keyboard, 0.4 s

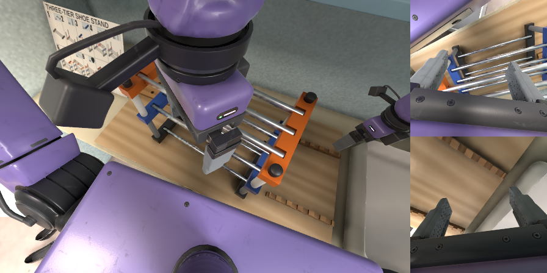R 461 458 207, 0 100 0, 96 0 28, 94. L -15 209 107, -8 100 -5, -49 0 87, 94. Base. Head 20 64. Camera 632, 0 90 44, 100 0 0

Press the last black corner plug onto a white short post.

L> a50 r24 s15 i1 e6 l3
